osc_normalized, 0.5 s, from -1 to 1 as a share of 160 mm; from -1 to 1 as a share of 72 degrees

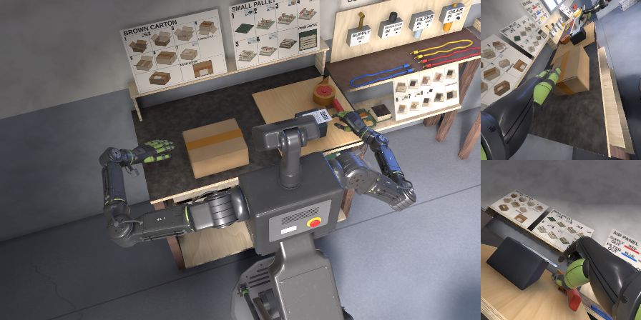R 489 -418 93, 79 37 -49, 45 20 87, 15, tips 15 26 125, 15 67 126, 6 44 75, -10 40 66, -22 39 60. L 455 386 164, 11 -21 -97, -44 87 -23, 29, tips 56 -104 74, 27 -143 97, 4 -153 102, -18 -145 97, -40 -124 85. Base. Camera -690 320 1481, 62 -15 -77, -31 -95 -6

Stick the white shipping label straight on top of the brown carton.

[0.125, 0.074, -0.011, 0.000, 0.000, 0.000, 0.69, 0.000, 0.000, 0.000, 0.000, 0.000, 0.000, 0.000, 0.000, 0.000, 0.000, 0.000, 0.000, 0.000, 0.000, 0.000, 0.002, 0.001, -0.002, 0.000, 0.000, 0.000, 0.39, 0.000, 0.000, 0.000, 0.000, 0.000, 0.000, 0.000, 0.000, 0.000, 0.000, 0.000, 0.000, 0.000, 0.000, 0.000, 0.000, 0.000, 0.000]
